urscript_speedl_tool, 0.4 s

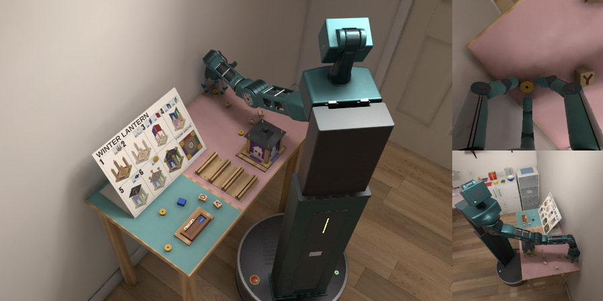R -31 1445 1530, 0 100 0, -15 0 -99, 40, tips 0 -28 152, 24 14 152, -25 14 152. Base. Camera 1469, 1 78 63, 100 -1 0

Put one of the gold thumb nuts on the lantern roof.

speedl(in_tool([0.000, -0.001, 0.018, 0.00, 0.00, 0.00]), a=5)
rq_move(187)
set_thumb([0.000, 0.000, 0.000])
set_index([-0.003, -0.001, 0.000])
set_middle([0.003, -0.001, 0.000])
set_base([0.000, 0.000, 0.000])
